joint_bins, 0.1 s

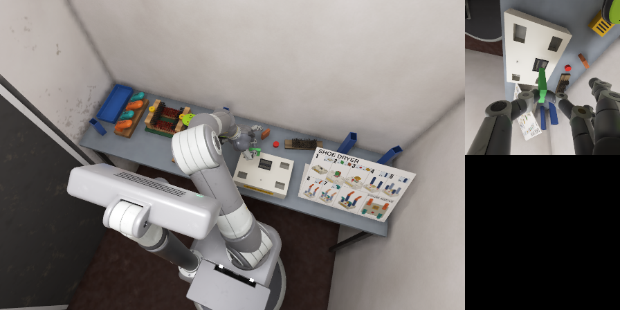R joints -69 28 -39 124 -33 44 20, 483 127 245, 24 -44 -87, 94 34 8, 5, tips 0 -16 175, 30 96 176, 0 12 177, -30 96 176. Torso joints 862. Base. Camera -91 -16 1368, 41 18 -90, 38 -92 -1

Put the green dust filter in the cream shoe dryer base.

138 139 131 126 136 120 132 0 128 128 128 128 128 128 128 128 128 128 128 128 128 128 128 128
